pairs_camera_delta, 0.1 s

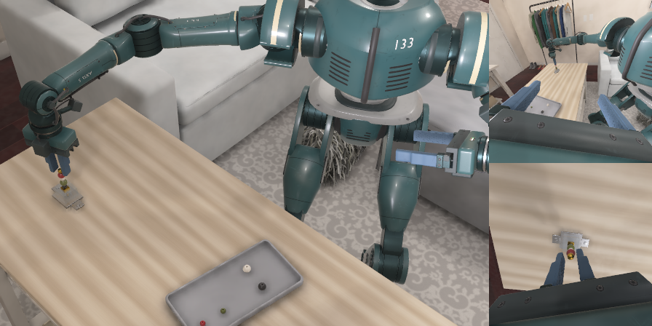R -432 11 1443, 0 71 70, 93 26 -27, 24. L 313 -33 1153, -87 -13 48, 49 -33 81, 110. Base. Camera 1119, 0 -71 -70

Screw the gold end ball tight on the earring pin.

R: position x=+0 y=-4 z=-4 rotation rx=+0.0 ry=-0.4 rz=-0.3 | base forward=+0 left=+0 turn_left=+0.0
